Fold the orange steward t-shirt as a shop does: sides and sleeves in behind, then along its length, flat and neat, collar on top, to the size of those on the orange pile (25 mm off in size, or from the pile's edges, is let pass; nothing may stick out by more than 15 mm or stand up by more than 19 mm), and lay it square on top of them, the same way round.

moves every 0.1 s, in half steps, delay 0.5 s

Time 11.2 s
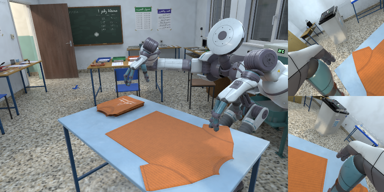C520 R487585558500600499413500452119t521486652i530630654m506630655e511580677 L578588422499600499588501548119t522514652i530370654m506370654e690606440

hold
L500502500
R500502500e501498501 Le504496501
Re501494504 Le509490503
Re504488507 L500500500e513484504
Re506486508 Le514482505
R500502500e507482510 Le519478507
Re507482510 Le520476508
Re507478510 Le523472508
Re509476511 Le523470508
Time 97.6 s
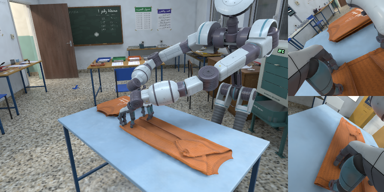C520 R499658579501600500561499421046t521525653i530591654m506591654e521575697 L465658552499600501576501435046t521475653i530409655m506409654e592577531

Rm500501501 Lm500499501
Rt500501500 Lt501500501
Ri500501500
Rm501501501
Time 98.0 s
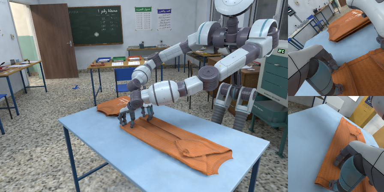C520 R499659579500600500561499421046t521524653i530591654m506591654e521575696 L465658553499600501576501435046t521475653i530409655m506409654e592577531

Lm499498501
hold
Rt500503500i500498500m500498500 L501506499t501497500i500502500m500501500
R501508499t500506500i500495500m500494500 L503506497t500493500i500505500m500505500
R503506497i500495500 L504506496
R504506496t500505500i500495500m500494500 L504508496t500493499i500505500m500505500
R501506496t500505500i500495500m499494500 L504508496t500493499i500505500m500505500
R501506496t500505500i500495500m500494500 L504506496i500505500m500505500
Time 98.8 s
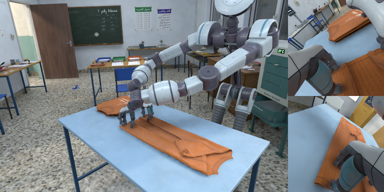C520 R499659579500600500561499420045t522525653i530591655m506590655e521575696 L465658553499600501576501435045t521475654i530409655m505409655e592577530

R501506496t500505500i500495500m500494500 L504506496i500505500m500505500
R504506496t500505500i500494500m500494500 L504506493t501496500i500505500m500505500
R504506496t500506500i500495500m500494500 L504506493i500505500m500504500
R504506496t500506500i500494500m500494500 L506508494t501496500i500505500m500504500
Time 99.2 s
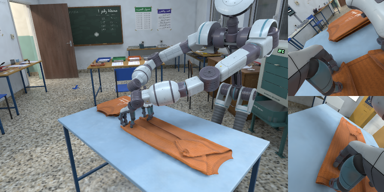C520 R499659578500600500561500421033t521530654i530584655m506583655e521576696 L466658552499600500576501435033t521468653i530416655m506415654e593577529

R503508494t500506500i500494500m500494500 L506508494t500496500i500506500m500504500
R503508494t500506500i500494500m500494500 L506506494i500506500m500504501
R504506496t500507499i500494499m500494499 L506508494t500497501i500506500m500504501
R504506496t500508499i500494499m500493499 L506508494t500497500i500507499m500504500
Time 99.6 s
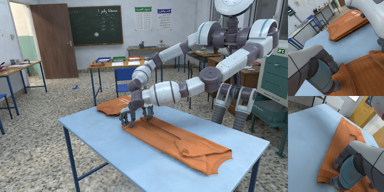C520 R500659577500600500561500421020t521536654i530577655m506576655e521576696 L467658551499600501576501435020t521463653i530423655m506422654e594578527

R504508496t500507499i500494499m500494499 L507508493t500496500i500507499m500505500
R503508494t501502499i500495500m500494499 L507508493499500499500t500494500i500507500m500505500
R503508494i500495500m500494499 L505508491i500507500m500505500
R503506497t501502499i500494499m500494499 Lt501498500i499503499m500506500
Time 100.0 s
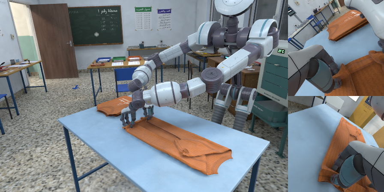C520 R501659576500600500561500421009t521541654i530571655m506570655e521576695 L468658550499600501576501435012t521459653i530428655m506426655e596579525

R501506499t501504499i500495499m500498499 Li499502498m500506499
R500508500t502512497i500495498m500498498 Lt501495499i500504498m500502499
Rt502520495i500491496m501495497 Lt502487497i500510497m500502498
Rt503525493i499488495m501493497 Lt503480494i499514495m501504497
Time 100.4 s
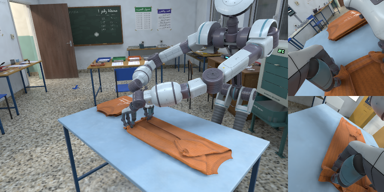C520 R502659575500600500561500421005t521540654i530566655m506564655e521577694 L469658549499600500576501435005t520457654i531432657m506431655e597579523

Lt503475492i499517494m501506497
L500506497
Ri500486494
Rm500492496
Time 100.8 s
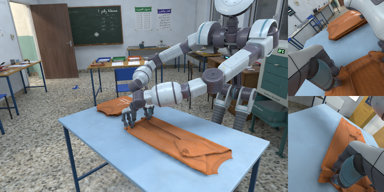C520 R502659575500600500561500421003t520541654i530565655m506564655e521577694 L469658549499600500576500435003t520458654i530436655m505433654e597579523

hold
hold
R500506500i498487495 L501504499
R501502499500498500500 L501500499501502499500e500494494
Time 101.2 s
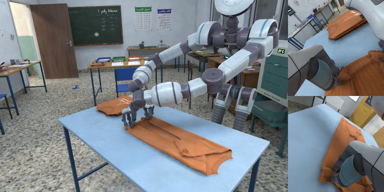C520 R502659575500600500561500421002t521542654i531564655m506564655e521577694 L469658549500600500576500435002t520458654i532438655m506434654e597579523

R503494497 L501494496e503486486
R504484496501500501500t503523492 L504484493501502501500e505486477
R506472494503500503500 L507472490503500503500e515488464
R510460490503500503500 L511460486504500504500e519480454
R514452486506500503500 L515450484504500504500e520472444
R518442481504500504500 L518442478504500504500e528472439
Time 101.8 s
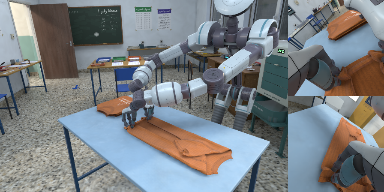C520 R502659575500600500561500421002t520542654i530564655m505564655e521577694 L470657549500600500576500435002t520458654i532438655m506434654e597578522

R522436477506500506500 L524436475507500504500e534480436
R526434475506500506500 L528436471507500504500e540486436
R530432468507500504500 L530432465509500505500e543484436
R535434467507500504500 L532432464509500505500e544482440
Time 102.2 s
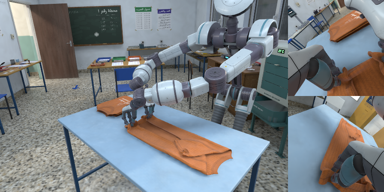C520 R503652573498600501561502421002t520542654i530565655m505564655e519574694 L471651547498600502576503435001t520458654i532439655m506434654e600574513

R535436464506500506500 L535438461509500505500
R536438463506500506500 L536440460507500504500
R539440460506500506500 L539440457507500504500
R542440460507500504500i499486495 L539440457506502506500
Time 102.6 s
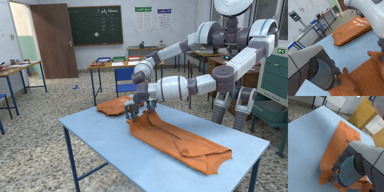C520 R508639569494600505561508421002t520542654i530564655m505564655e517571692 L475638542494600505576507435001t520458654i532439655m506434654e607570500

R540442458507500504500 L543444455506502506500
R542446457506500506500 L543446455507500504500
R543448455506500506500 L544448454509500505500
R544448454506500506500t503524492 L544450454509500505500
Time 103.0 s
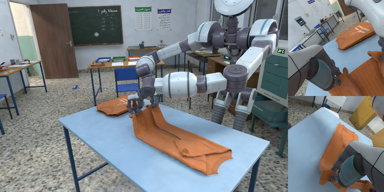C520 R515626562491599509561513422002t520542654i530564655m505564655e514570685 L482626535491599510576513436001t520458654i532439655m506434654e617567488

R544450451506500506500e484490430 L547454451507500504500
R547454451506500506500 L547454448507500504500
R549456450507500507500 L548458447506500506500
R549462450506500506500 L550464448506502506500m500506497
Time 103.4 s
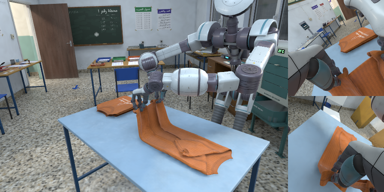C520 R523615553487598513560519422002t520541654i529564655m505563655e511570674 L490614526487598514575519436001t520457654i532439655m506434654e628565479

R547464451506500506500 L547466451506502506500
R544470454504500504500 L544470451507500504500
R539476460504500504500 L539478460506500503500e542496479
R532482467504500504500 L532484464503500503500
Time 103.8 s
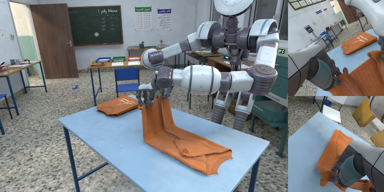C520 R533604543483597518559525423002t520541654i529563655m505563654e508568659 L501603515482597519574526438001t520457654i532439655m506434654e640565472

R524488475 L524490475501500501500
R517492483501500501500 L517492483501500501500
R510496490 L511496488
R507498493 L506498494501500501500
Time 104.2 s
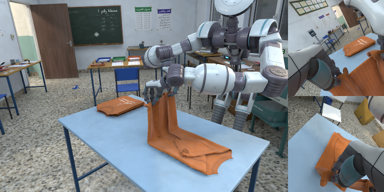C520 R541598534480596521558529424002t520541654i529563655m505563654e507567644 L509598506479595522573530439001t520457654i532439655m506434654e650566467

L503500497
hold
hold
hold
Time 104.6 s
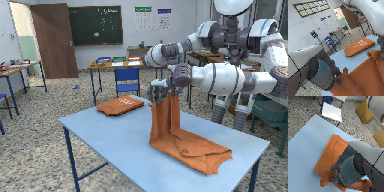C520 R546595529478595523558532425002t520541654i529563655m505563654e508567637 L514595501478595523572532439001t520457654i532439655m506434654e654565465

hold
hold
hold
hold
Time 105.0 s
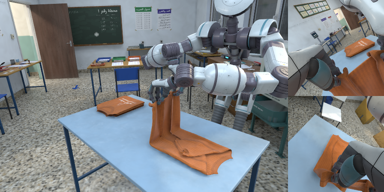C520 R546595529478595523558532425002t520541654i529563655m505563654e508567637 L514595501477594524572533439001t520457654i532439655m506434654e655566465

R501500499 L501500499
R504500496501500501500 L504498496
R508498491 L508498491
R512496487501500501500 L512498487501500501500
R519496480503500503500 L519498480503500503500
R526498473 L526498473
R533502465504500504500 L533502465503500503500
R539506460504500504500e510494443 L539506460504500504500e541508492
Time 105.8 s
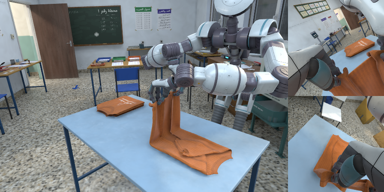C520 R547595528478595523558532425002t520541654i529563655m505563654e508567635 L515595500477594524572533439001t520457654i532439655m506434654e656566465

R544514454504500504500 L546514452506500506500e548512491
R547520451504500507500 L549522450506502506500e549518495
R550530451504500507500 L550532448507502504500e548526499
R550534451506500506500 L550536448507500504500e548526502
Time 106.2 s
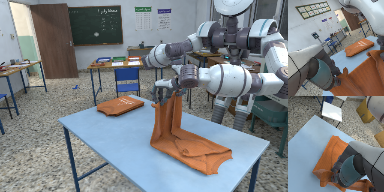C520 R552595522476594526557535426002t520541654i529563655m505563654e509567628 L520595494475594525572535440001t520457654i532439655m506434654e661567464

R547542451504500504500 L549542450506500506500e547526503
R546546452504500504500 L546548452506500506500
R543550455504500507500 L543550455506500506500
R542550457504500507500 L542552457506500506500
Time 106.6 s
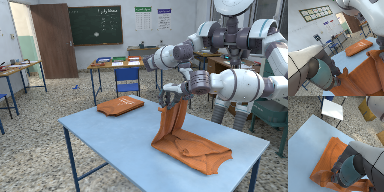C520 R561600513472592529556540427001t520541654i529563655m505563654e512567614 L530600484472591530570540441001t520457654i532439655m506434654e671571463

R542552460504500507500 L540554458504500504500
R540552461504500504500 L539554460504500504500
R537554461504500504500 L537554461506500506500e524522509
R536556463504500504500 L537556461506500506500
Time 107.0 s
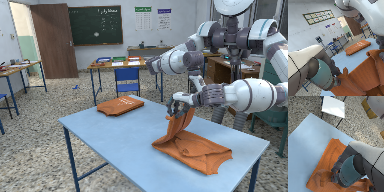C520 R569608505470590533554544429001t520541654i529563655m505563654e519570602 L538608476469589533568545443001t519457654i532439655m506434654e679576464

R536556463504500507500 L539558462506500506500
R539556462504498507500 L539558460504500504500
R539556462504498507500 L539558460504500504500
R539556462504500504500 L539554460506500506500
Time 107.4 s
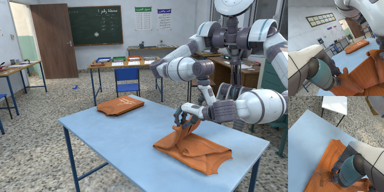C520 R577618497467587536552549430001t520541654i529563655m505563654e526574591 L545618468466587536567550444001t519457654i532439655m506434654e685582466

R536554463503500506500e543510455 L537556461506500506500e504518510
R536550463503500506500e544506457 L536554463504500504500e500514508
R535546464503500506500 L533548463504500504500e496512507
R532542467504500504500 L532542467504500504500e493512510
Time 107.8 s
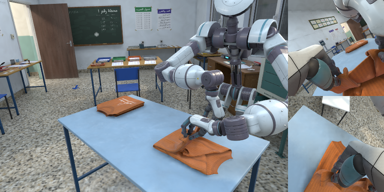C520 R584629489463584539550554433001t520541654i529563655m505563654e535577581 L553630460463584540565554446001t519457654i532439655m506434654e688587469

R526536473 L528536471503500503500
R522528477501498504500 L522528477501500501500
R517522486e521496481 L517522483501500501500
R514516488e511488483 L513516490
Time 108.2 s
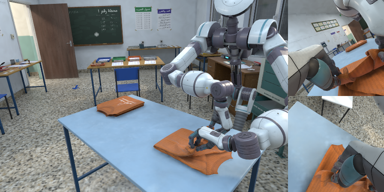C520 R592641481460581543548558434001t520541654i529563655m505563654e544579572 L561641451459580544562559449001t519457654i532439655m506434654e688591471

R505506491500500500500e501482487 L505508491
R506506497e498484490 L504506496
R501502499e497488494
hold
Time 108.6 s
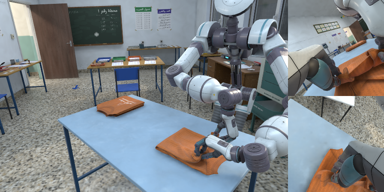C520 R596646477458579544547561436001t520541654i529563655m505563654e551580567 L565647447458579545561561450001t519457654i532439655m506434654e686593472

hold
hold
hold
hold
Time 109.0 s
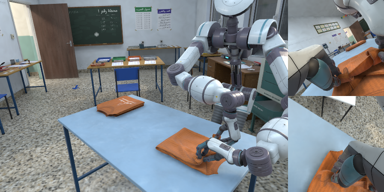C520 R597647476458579544547561436001t520541654i529563655m505563654e551577565 L566648446458579545561561450001t519457654i532439655m506434654e686593472

R500500500501500501500t503522493i500489495m501494497 L500500497501500501500t504478493i497511496m501505498
R501502499503500503500t502511496i501501499m501503499 L501502499t503489496i498500499m500497499
R504506496506502506500t502498499i501515501m501514500 L503506497504500504500t502503498i499486500m500488500
R506510494509502508500t501492499i501519501m501518500 L504508496506500506500t502510499i499482499m500486500
R506510494512500511500t501489500i500516499m500516500 L506510494507498507500t502512500i499482499m500487500
R507508493513500512500t500493500i500507499m500507500 L506508494507498507500t501508501i499489500m500494501
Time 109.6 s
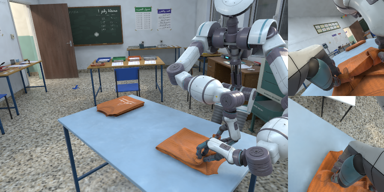C520 R597647476458579544547561436001t520541654i529563655m505563654e551577565 L566648446458579545561561450001t519457654i531438655m506434654e685593472

R505506491510500513500i500501499 L506506494506500506500t500502500i500497500
R507502493507500510500i500499500 L504502496i500501500m500501500
R505500491501500504500 L506500494499500499500t500499500
R506498494497500497500 L506500494496500496500i500501500
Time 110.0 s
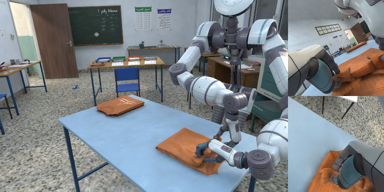C520 R598649475454574549543567440025t521536653i530581655m506581654e556576561 L566649446455575548559565453024t521464653i530420654m506419654e684595473

R506498494494500494500 L506496494496500496500
R504498496494500494500 L504496496496500496500
R503500497
R503500497 L503498497497500497500
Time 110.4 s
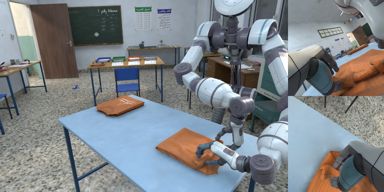C520 R599649474450568553539573443029t522533653i530582654m506583654e562575556 L567650445453573549558568455028t521466653i530417654m506418654e683595474

R501500499499500499500
hold
hold
hold
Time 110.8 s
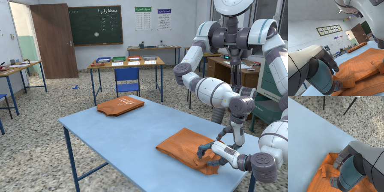C520 R600649473452572551541569441029t522533653i530582654m506583654e561575557 L568649444455576547560565453028t521466653i530418654m506418654e684594473

hold
hold
hold
hold
